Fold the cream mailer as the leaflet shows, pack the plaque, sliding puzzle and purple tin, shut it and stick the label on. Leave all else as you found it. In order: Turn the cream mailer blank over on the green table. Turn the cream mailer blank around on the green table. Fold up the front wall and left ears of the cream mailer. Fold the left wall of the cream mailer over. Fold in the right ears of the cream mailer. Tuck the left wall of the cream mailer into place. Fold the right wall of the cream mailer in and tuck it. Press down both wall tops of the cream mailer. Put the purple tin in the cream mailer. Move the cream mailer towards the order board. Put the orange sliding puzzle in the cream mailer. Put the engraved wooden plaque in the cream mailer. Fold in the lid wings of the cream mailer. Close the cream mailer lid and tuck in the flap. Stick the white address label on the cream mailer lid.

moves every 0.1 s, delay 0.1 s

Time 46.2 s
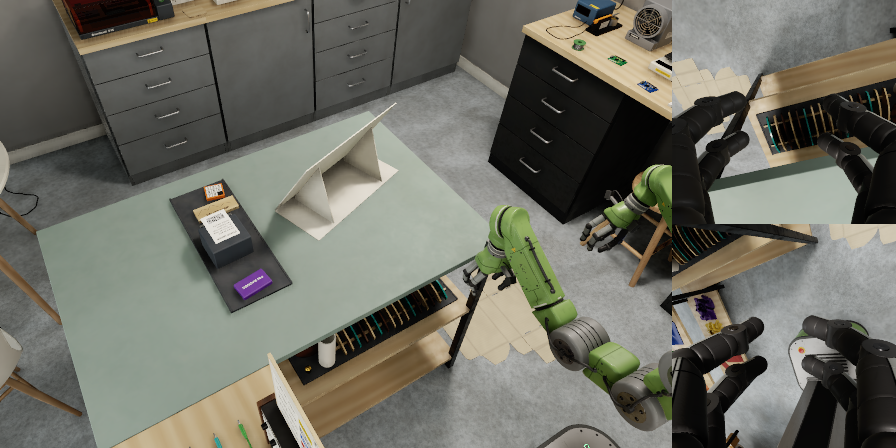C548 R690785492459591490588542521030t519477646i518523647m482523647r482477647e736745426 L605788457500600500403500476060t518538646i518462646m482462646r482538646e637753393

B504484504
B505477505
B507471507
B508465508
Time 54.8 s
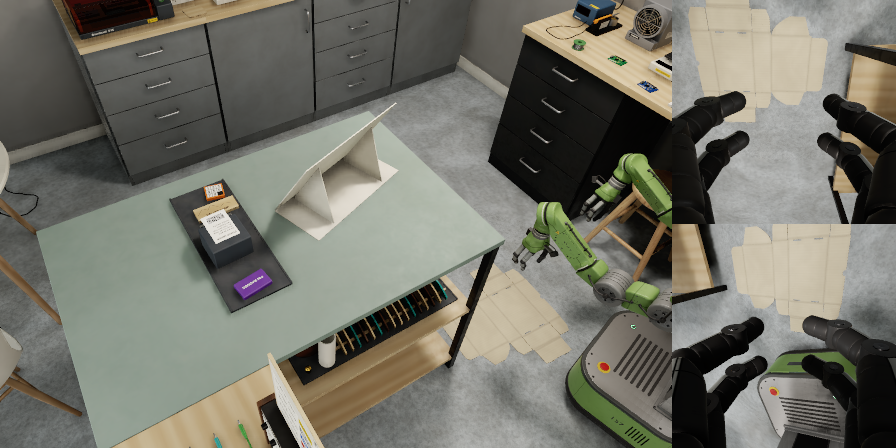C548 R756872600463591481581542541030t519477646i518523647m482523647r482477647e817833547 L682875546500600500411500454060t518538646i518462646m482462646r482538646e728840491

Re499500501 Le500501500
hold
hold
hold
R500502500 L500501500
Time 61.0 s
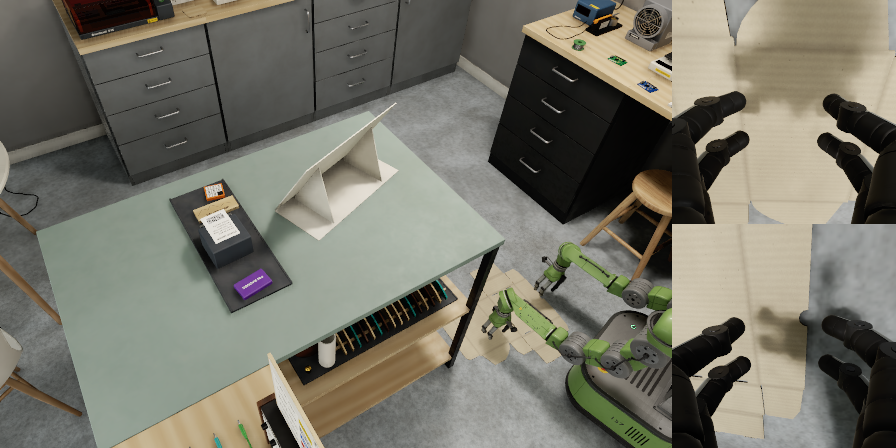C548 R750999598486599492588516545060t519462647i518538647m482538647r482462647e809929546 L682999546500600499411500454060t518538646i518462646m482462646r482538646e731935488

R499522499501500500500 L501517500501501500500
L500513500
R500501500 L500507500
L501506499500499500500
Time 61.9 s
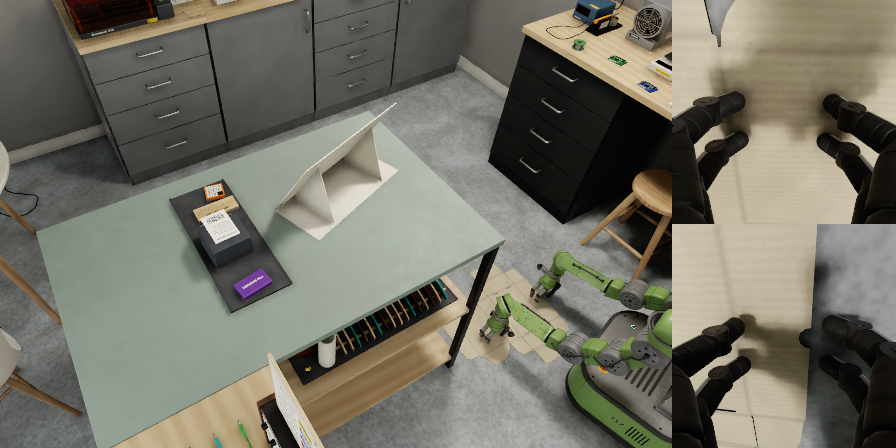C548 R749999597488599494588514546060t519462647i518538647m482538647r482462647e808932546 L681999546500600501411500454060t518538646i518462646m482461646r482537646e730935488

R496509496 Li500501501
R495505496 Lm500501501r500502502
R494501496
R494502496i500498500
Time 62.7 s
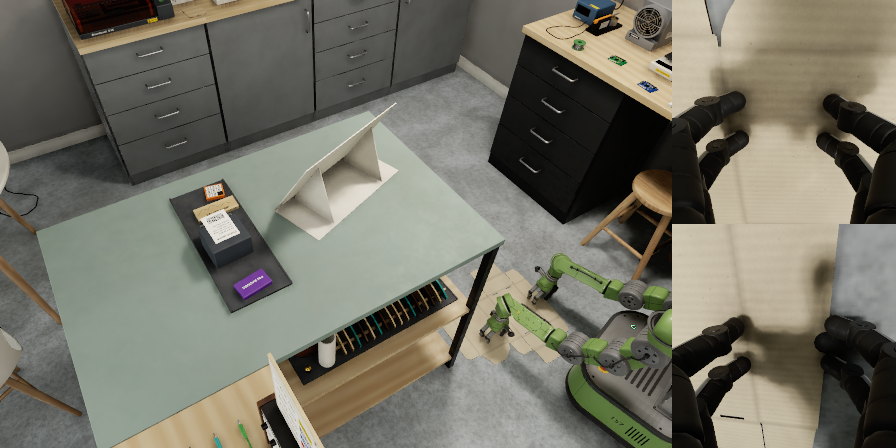C548 R746999595485599493588516545062t519462647i518540647m482540647r482462647e807932546 L681999546500600501411500454060t518538646i518462647m482462647r482537647e730935488

R503497501494500512500i500495500m500497500
R503497501493500513500i500496499
R503497501492500514500i500496499
R504496501492500515500m500497500 Lr500504500
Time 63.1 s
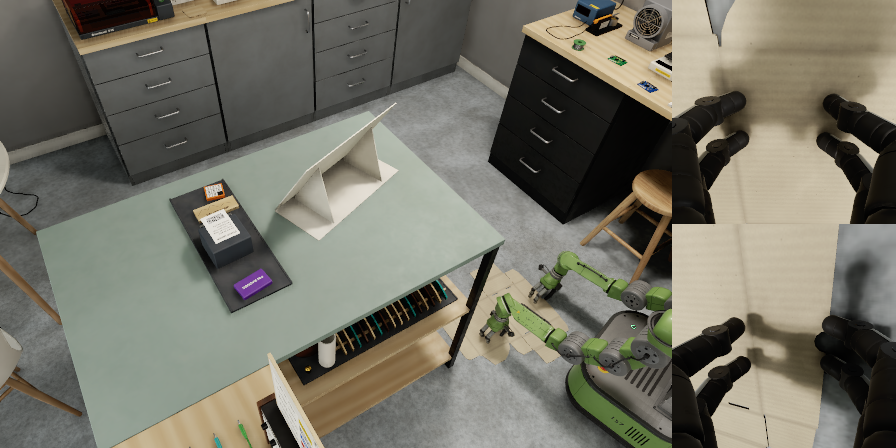C548 R747999596471594485584533543060t519462647i518538647m482539647r482462647e811933546 L682999546500600500411500454060t518538646i518462647m482462647r482537647e730935488

R504495501492500516500
R504495501491500516500m500496500 Lr500504501
R504494502491500516500i500496500
R504494502491500517500
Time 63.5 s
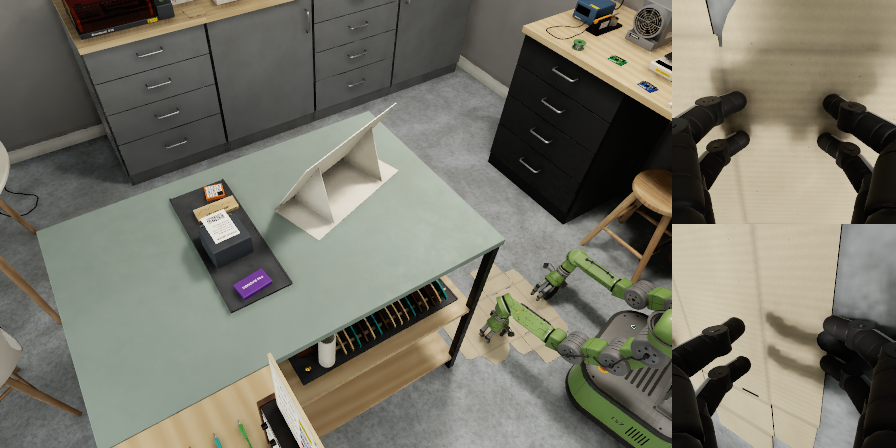C548 R748999596452584475575554538061t519462647i518539646m482539647r482462647e815934548 L682999546500600500411500454060t518538646i518462647m482462647r482538646e730935488

R504494502491500517500 Lm500501500
R504494502490500518500i500495500m500495499
R504494502490500518500
R504494501490500518500m500494499 Li500498501m500499500
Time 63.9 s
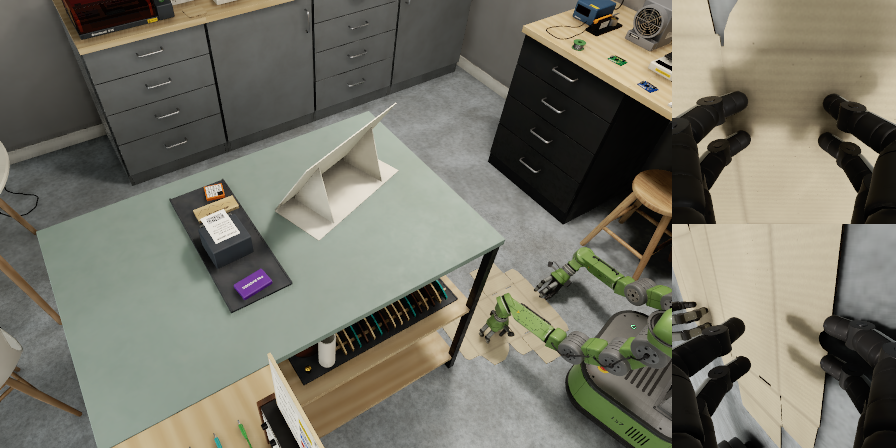C548 R749999597434567466559575530061t519462647i518539646m482540647r482462647e818935552 L681999546500600500411500454058t518538646i518464647m482463647r482539647e730935488

R504495501491500517500 Li500497500
R503496501491500516500i500495500 Lr500500501
R502497500491500515500 Li500495500m500498500
R502498500492500514500m500495500 Lr500499500
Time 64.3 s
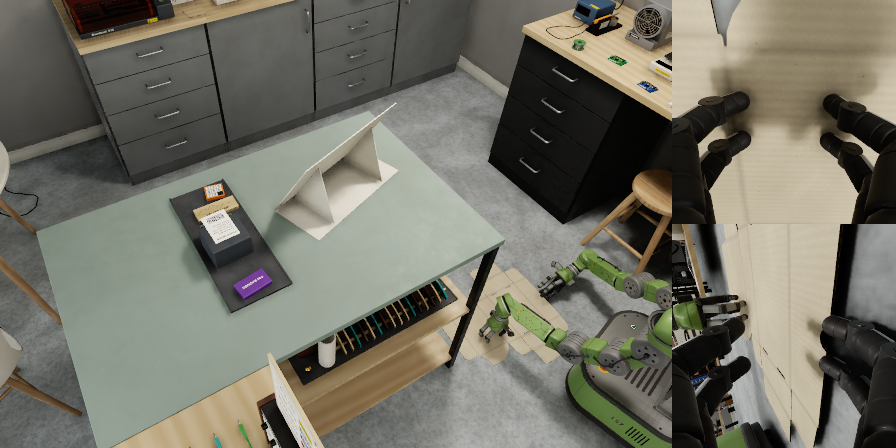C548 R751999598420545459540590520060t519462647i518538646m482538646r482462647e819934561 L681999546499600500411499454057t518538646i518465646m482464646r482541647e730935488

R501498499495500510500 Li500494501m500497500r500498500
R499499498497500505500i500496501 Lr500497500
Li500494501r500496500
R498500497m500497501 Li500493501m500496501r500495500
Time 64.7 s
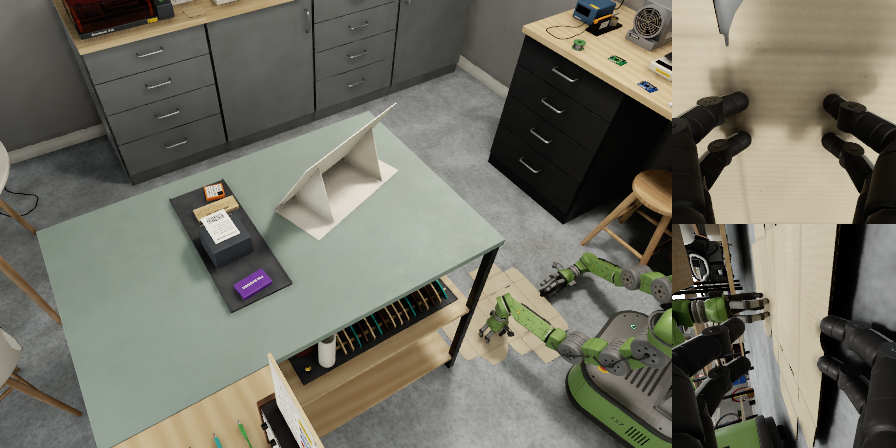C548 R752999599415531457527595514059t519462647i518536646m482537646r482462647e819933569 L681999546499600500411499454058t518538646i518464646m482464646r482542647e730935488

Ri500498501 Lr500494500
Ri500499501m500498501 Li500492501
Re497496506 Lm500496501r500493500
Ri500499500m500498500e496492509 Li500492502r500493500
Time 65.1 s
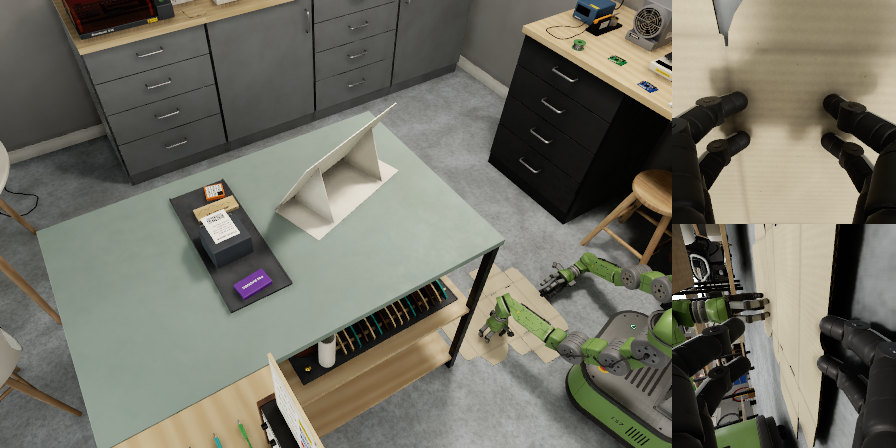C548 R752999599415531457527595514059t519462647i518537647m482537647r482462647e819933569 L681999546499600501411500454059t518538646i518463646m482463646r482541647e730935488

R497498497500499501500i500499500m500498500e496490510 Lr500493500e500499501
R497495497500497500500e495490508 Lr500493500e501502500
R497492497500495499500i500499500m500498500e495491507 Lm500496501e501504500
R497491497501494499500i500499500m500499500e495492506 Le501504500
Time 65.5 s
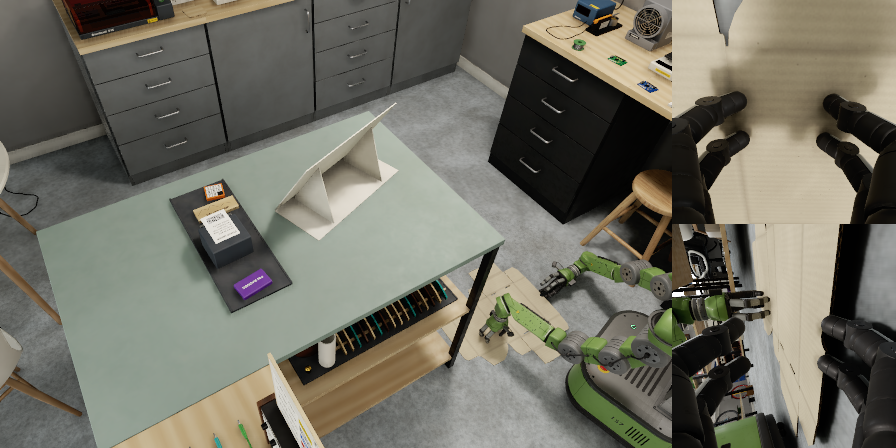C548 R752999599416531455528595515060t519462647i518538647m482536647r482462647e818929572 L681999546500600501411500454059t518538646i518463647m482462647r482537647e730935488

R498492496503494501500m500501500
R501496495508493505500m500502500 Li500492501r500497500
R502499494513493509500i500495500 Lr500498500
R503502493515493511500
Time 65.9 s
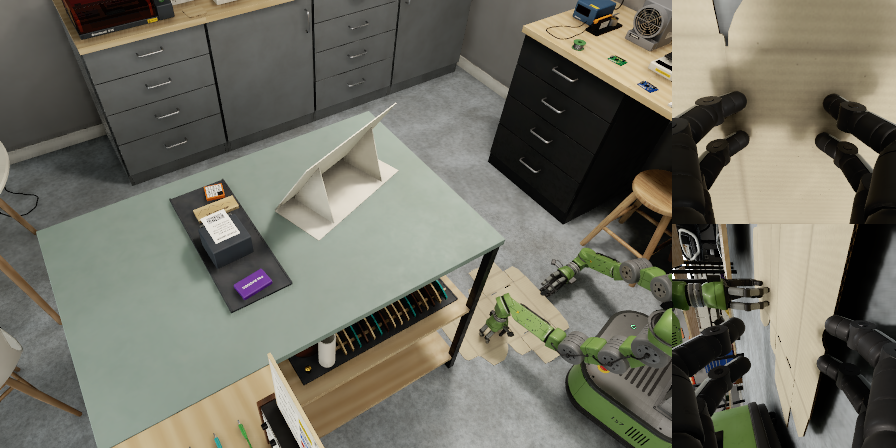C548 R752998598420533451524594525063t519462647i518540647m482537647r482462647e817927573 L681999546500600501411500454060t518538646i518462647m482462647r482536647e730935488

R503503493516493512500 Lr500499500
R503504494515495512500i500495500 Lm500496500
R502504494511500511500i500494500
R499503494505508509500 Lr500500501
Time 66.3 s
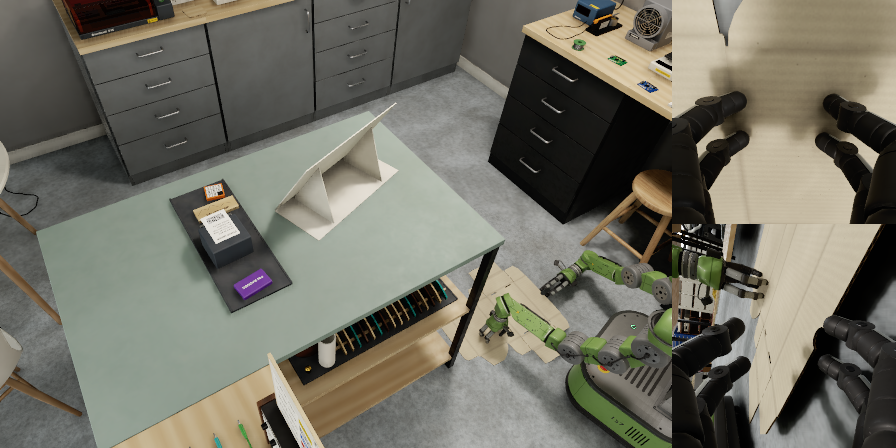C548 R754999596418532453508588547061t519462647i518539646m482537647r482462647e819930569 L681999546500600501411500454059t518538646i518463647m482462647r482536646e730935488

R498501494500514508500 Lr500501500
R497500494498518508500 Li500491501m500499500
R497500494497519508500
R496500495496519509500
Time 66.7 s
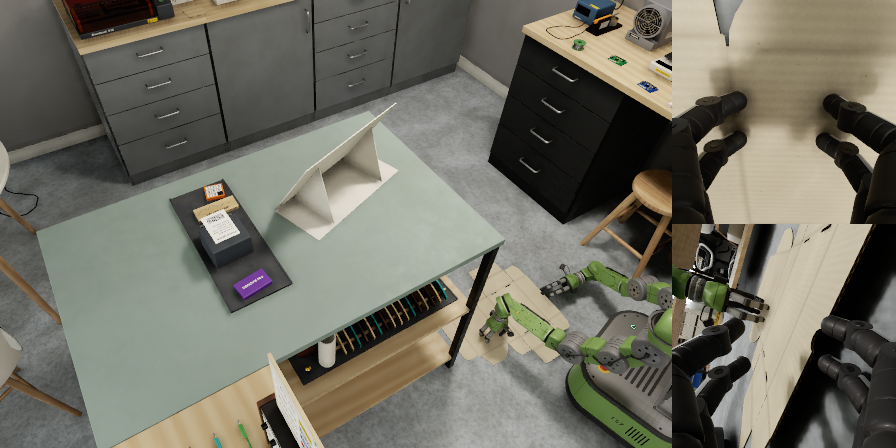C548 R753999595407523472508588547059t519462647i518537646m482537647r482462647e823936557 L681999546500600501411500454059t518538646i518463646m482460647r482537646e730935488

R497500496496516508500 Lm500500501
R498500497498509505500i500497501 Li500490501r500501501
Lm500501500r500502501
Ri500499501
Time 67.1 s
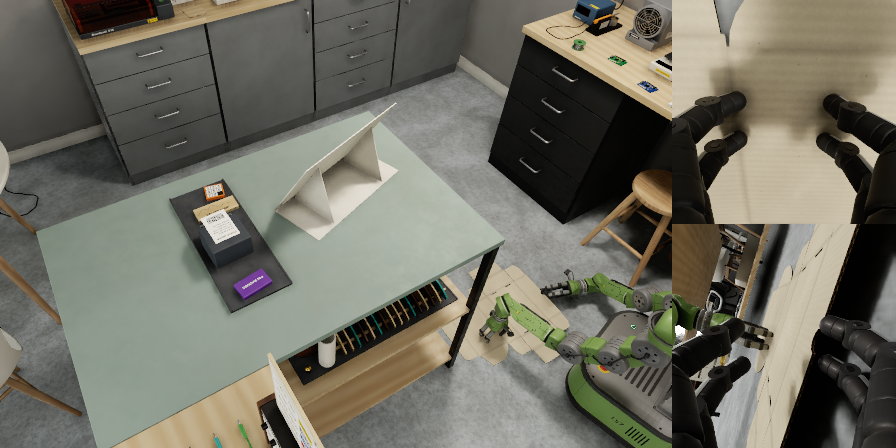C548 R752999595402515489509590542058t519462647i518536647m482537647r482462647e825939545 L681999546500600501411500454061t518538646i518461647m482460647r482537646e730935488

R499500499500500501500 Lm500501500
hold
Ri500501500 Lm500502500r500502501
R499499500497500500500 Li500492501
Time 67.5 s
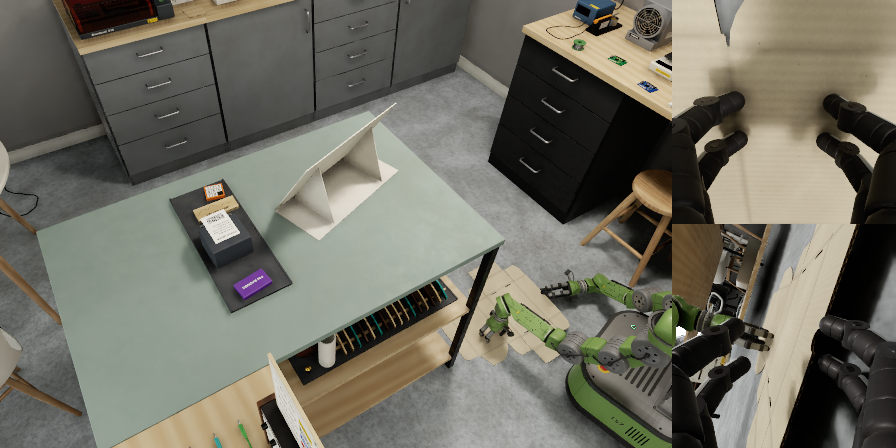C548 R752999595402514490509590542058t519462647i518536647m482537647r482462647e825940545 L681999546500600501411500454061t518538646i518461647m482460647r482537646e730935488

R498498502491501499500
R498497505486501498500 Li500493501m500502500r500503501
R498498506483502498500 Lm500502500
R498499506481502498500
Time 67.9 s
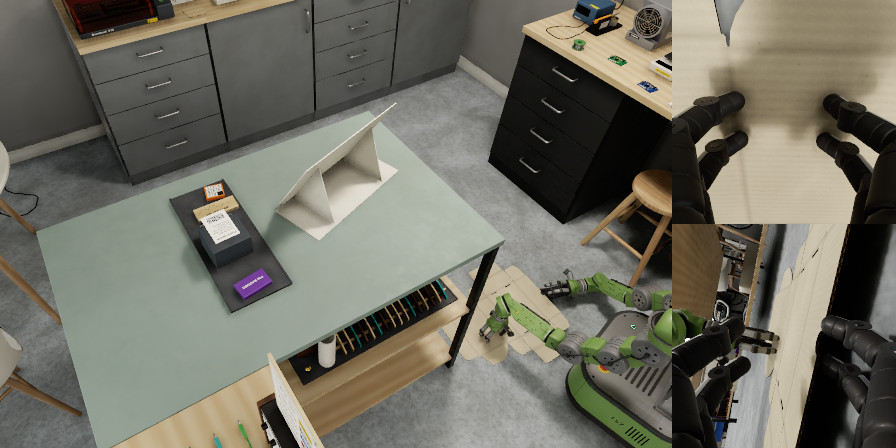C548 R752999596402514489511595528060t519462647i518537647m482537647r482462647e825939547 L681999546500600501411500454061t518538646i518461647m482461647r482537647e730935488

R497500506481501496500i500501500 Lm500502500
R495501505484498495500 Lm500502500
R492501501491493495500
R490500497497488495500e491496520 Lm500502500r500504501
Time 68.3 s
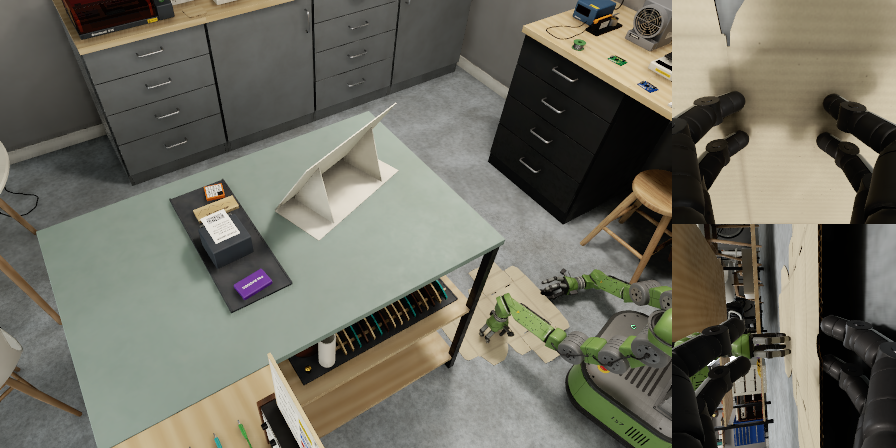C548 R751999598402516485516599505060t519462647i518538647m482539647r482462647e824937552 L681999546500600501411500454061t518538646i518461647m482462647r482537647e730935488

R488500495500485495500e488497521 Le501501499
R488500494501483495500m500498500e486493526 Li500494501m500502500
R491500496501483496500e484491531 Le501500500
R495500497501485497500m500498499e486492527 Le501500500
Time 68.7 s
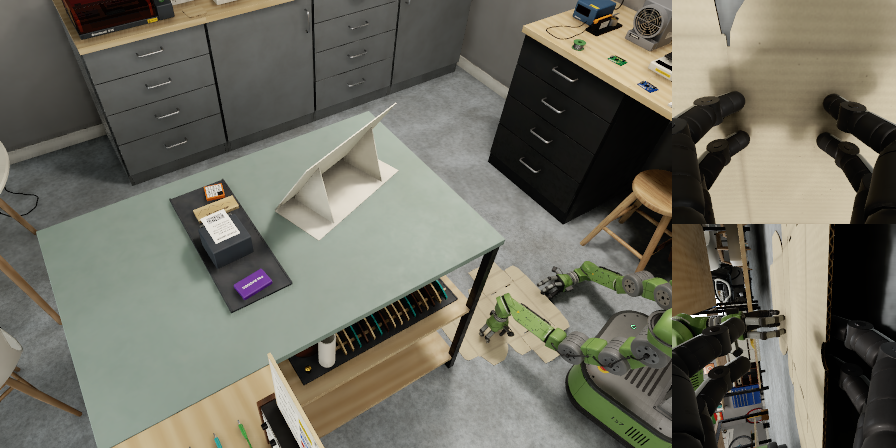C548 R746999596409522465521597508061t519462647i518538647m482539647r482462647e819935562 L681999546500600501411500454061t518538646i518461647m482462647r482537647e730936488

R498499499e492494516 Lr500504500
R499499499e497496505
hold
hold
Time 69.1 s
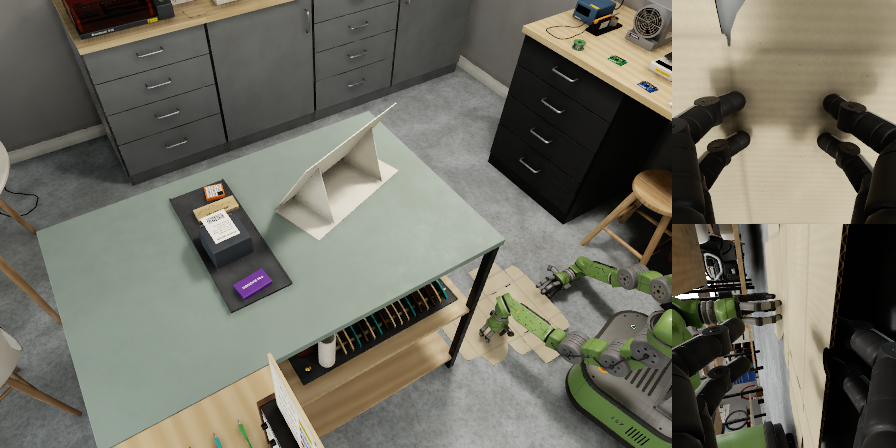C548 R745999595414524456522597511061t519462647i518538647m482538646r482462647e816933569 L681999546500600501411500454060t518538646i518462647m482463647r482538646e730935488

Rm500499500 Lr500504501
Li500494501m500501500
R500499499 Lm500500499
Rm500499501 Lm500500499
Lm500499500
hold
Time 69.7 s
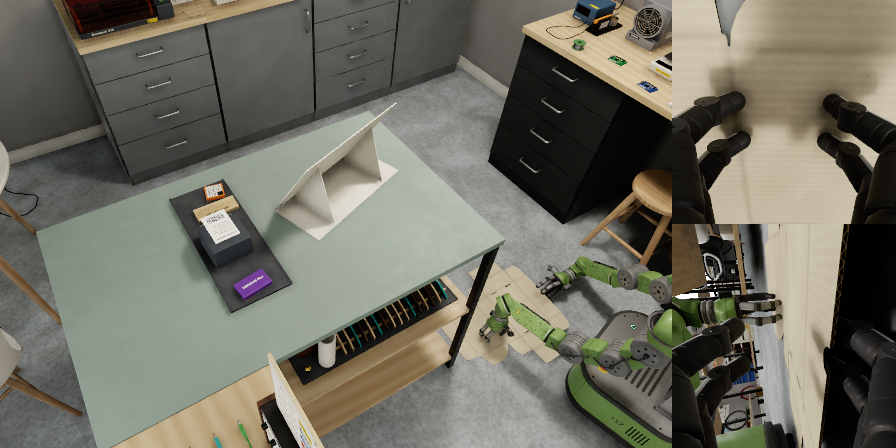C548 R745999595414524456522597511061t519462647i518538647m482538646r482462647e816933569 L681999546500600501411500454060t518538646i518462647m482463646r482538646e730935488

hold
Rt500504500i500495500m500499500r500505500 L504490497t500496500i500502500m500505500r500497500
Rt500505500m500500499 L505473494500499499500t500490500i500510500m500510500r500496500
Rt500505500i500495500r500505500 L505454489502494497500t500495500m500505500r500490499
Rt500505500i500501500r500505500 L508447478502487493500t500495500i500505500m500505500r500495500
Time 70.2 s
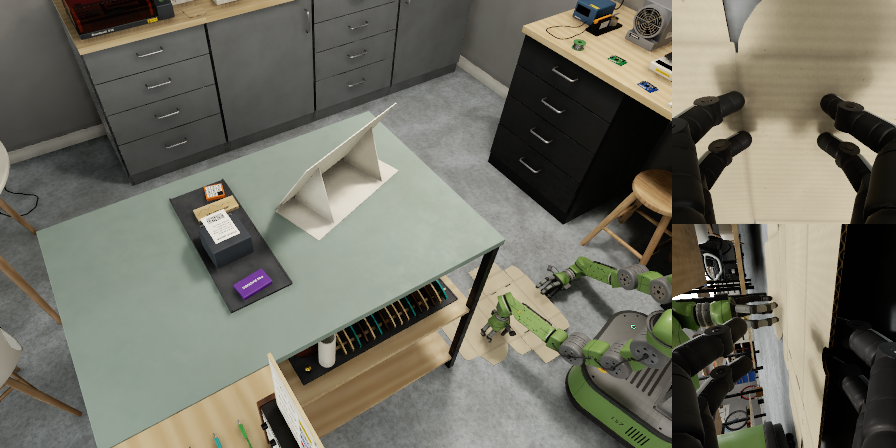C548 R745999595414524456522597511055t519465647i518536647m482538647r482465647e816933569 L682999545501600500411501454055t518534646i518463647m482466646r482537647e731936487

Rt500505500r500506500 L512447467504479488500t500497500i500504500m500503500r500495500
Rt500505500m500500501r500506500 L515450458505474484500t500498500i500504499m500504500r500497500
Rt500505500r500506500 L517452454505471482500t500490497i500517495m500516496r500484496e509489468
Rt500505500r500506500e500502500 L515454454505471482500t500499500i500503500m500502500r500498500e511484470
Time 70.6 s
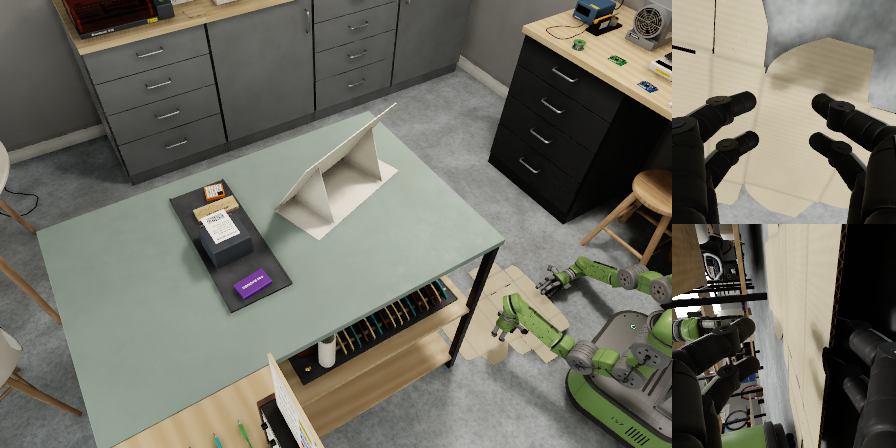C548 R745999595414524456522597511051t519471647i518537647m482538646r482471647e816933569 L687987533514599508428516432042t518529646i518471647m482471646r482530646e735934476

Rt500505500r500506500 L508458456506471482500i500497501m500498501
Rt500505500r500506500 L500463458506470481500m500493502
Rt500505500r500506500 L489470462506469481500
Rt500505500r500506500e500501500 L479475465506469481500e489466486
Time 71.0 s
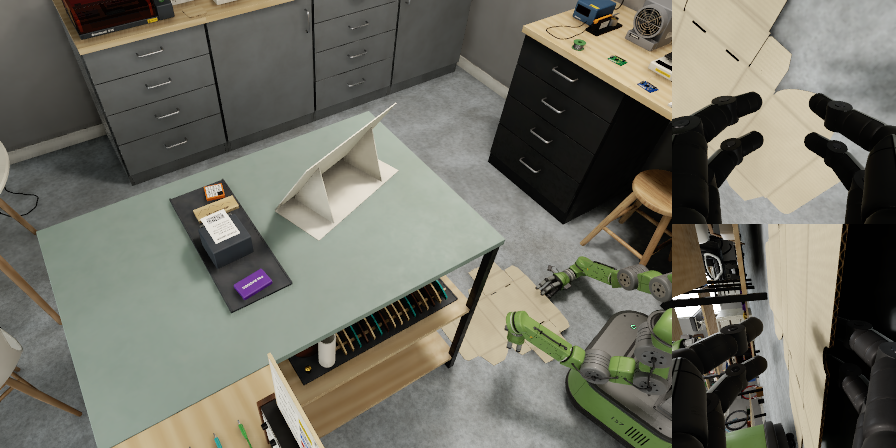C548 R745999595414524456522597511045t519477647i518538647m482538647r482478647e816933568 L691969515531591526468536412037t518527646i518474646m482474646r482527646e739926464

Rt500505500r500506500 L474479467506470481500
Rt500505500r500506500 L474479468506470482500
Rt500505500r500506500 L474480468506469482500e484486485
Rt500505500r500506500 L473480468506469482500e485492484
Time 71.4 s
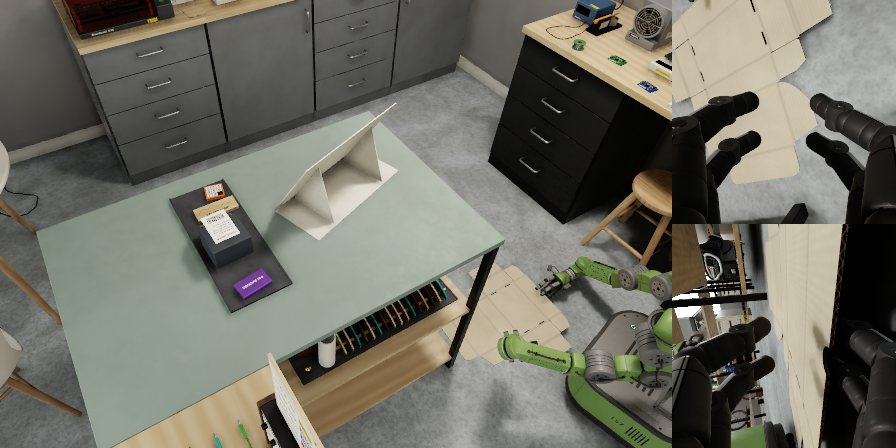C548 R745999595414524456522597511038t519483647i518538647m482538647r482485647e816933568 L681960502537579549519545413039t518527646i518472646m482473647r482528646e734914458

Rt500505500r500506500 L474481468506470482500e487493484
Rt500505500r500506500 L475481468506470483500e490493483
Rt500505500r500506500 L475480469506469483500e493494483
Rt500505500 L475480469506469483500e495499484
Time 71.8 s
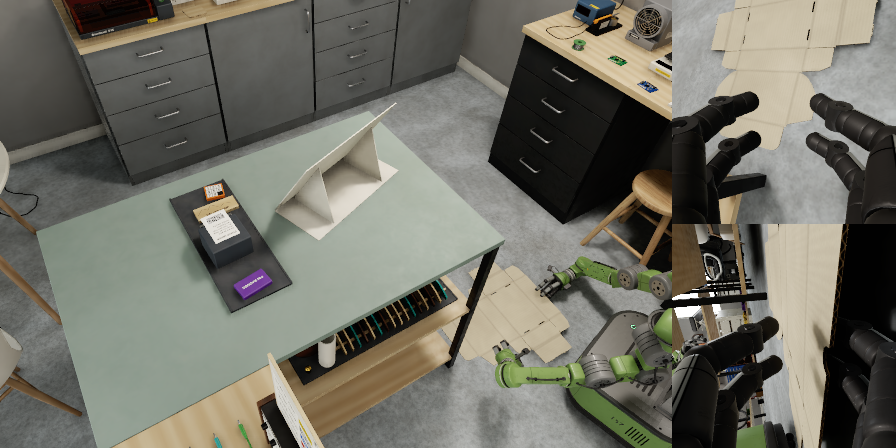C548 R745999595414524456522597511032t519490647i518538647m482538647r482492647e816933569 L669951490529565571566540436039t518527646i518472646m482472647r482528646e728910452

Rt500503500m500499500r500502499 L475480469506470483500e496500485
Rt500505497i500488498m500488498r500510495 L475480469506470482500e498503486
Rt500513492i500474494m500474494r500522487 L475480470506469482500e501504487
Rt500521486i500462486m500462486r500532477 L476480471506470483500
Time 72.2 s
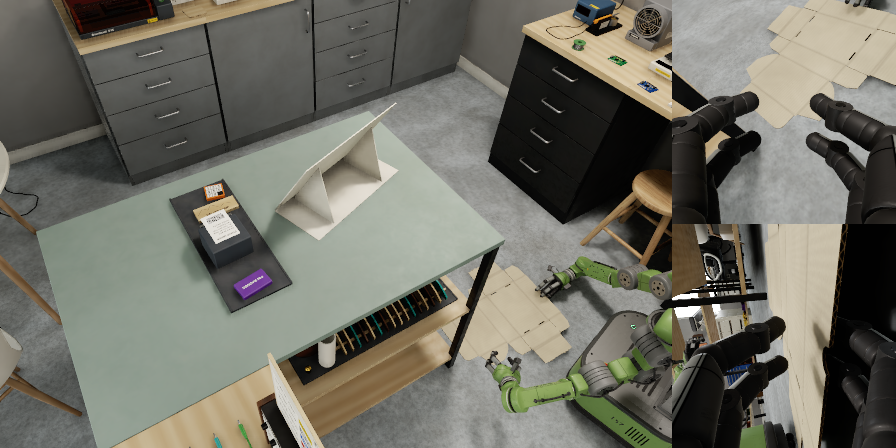C548 R745999595414524456522597511025t519495646i518536647m482536647r482497646e816933569 L658942478510553584594523475039t518528646i518472646m482472647r482528646e726910445

Rt500518487i500467486m500467486r500526479 L480483475505474486500
Rt500511493i500477490m500474489r500521483 L484486481504480489500e504505495
L491493489502488494500
Rr500521484 L497497496
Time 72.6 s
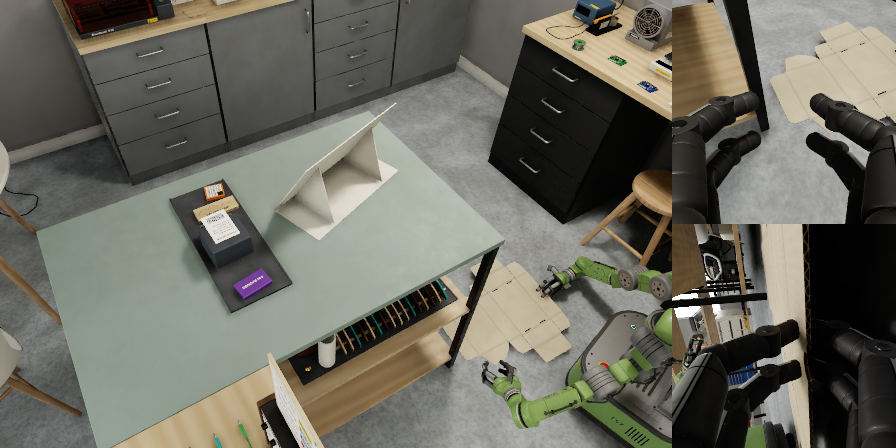C548 R745999595414524456522597511000t519506639i518519643m482521643r482509639e816933568 L648935467488547587599502513039t518528646i518472646m482472647r482528646e727910441

hold
Rt500510493
R499498500
R498488499502499498500
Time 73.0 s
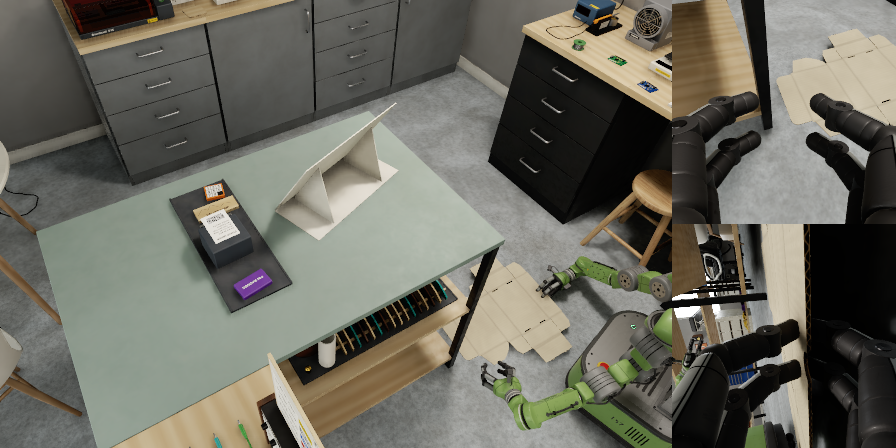C548 R745999595414524456522597511000t519506639i518519643m482521643r482508640e816934568 L647935466485547587599500517039t518528646i518472646m482472647r482528646e727911441

R496476498503499495500
R494464496505500492500
R492456495505500491500
R490452494506500490500
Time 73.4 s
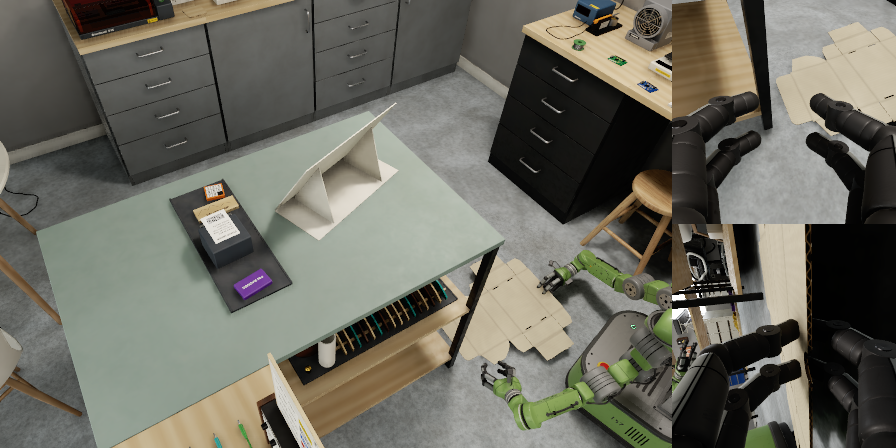C548 R743990594417535457531594516000t519506639i518519643m482521644r482508640e818934558 L647935466485547587599500517039t518528646i518472646m482472647r482528646e727911441

R488453494506500489500
R485454493506500488500
R484454492506500488500
R483455491507499488500
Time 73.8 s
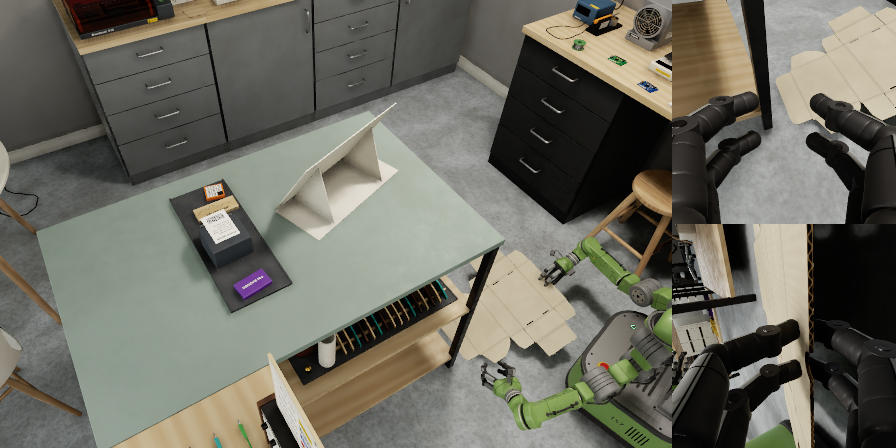C548 R738971591424552461547585523000t519506639i518519643m482521644r482508640e819930547 L647935466485547587599500517039t518528646i518472646m482472647r482528646e727911441

R483457490507499488500
R485463492506500490500
R489471494504500492500
R494484496
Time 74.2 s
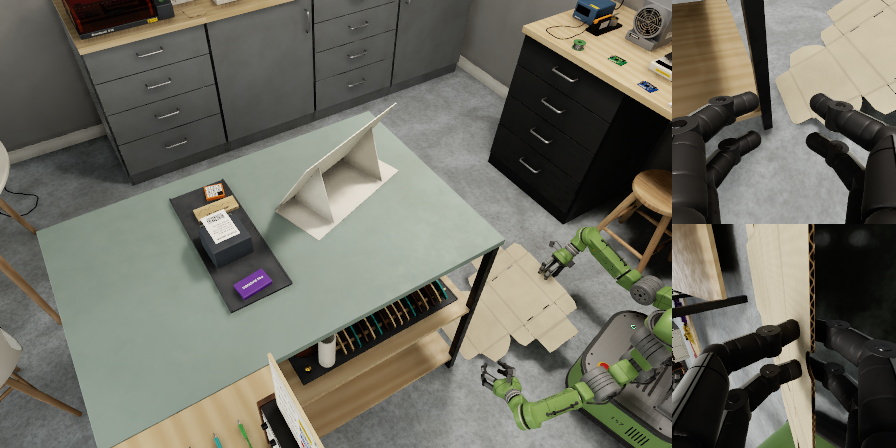C548 R732955588434567467560574531000t519506639i518519643m482521644r482508640e816923545 L647935466485547587599500517039t518528646i518472646m482472647r482528646e727911441

Rt500509494m500474488
R500499500500500500500
hold
hold
